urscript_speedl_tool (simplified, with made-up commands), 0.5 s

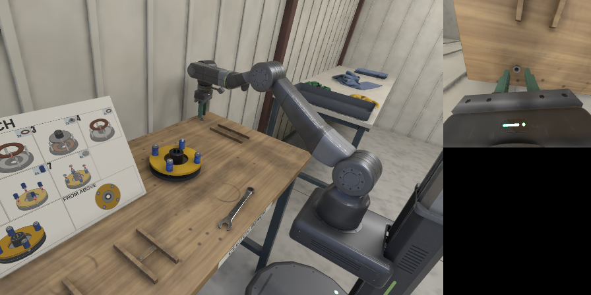R -31 502 1203, 0 100 0, -36 0 -93, 31. Base. Camera 536, 7 49 87, 99 -13 0

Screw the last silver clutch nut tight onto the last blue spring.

speedl(in_tool([0.003, -0.002, 0.035, -0.01, 0.01, -0.07]), a=5)
rq_move(254)
set_base([0.000, 0.000, 0.000])
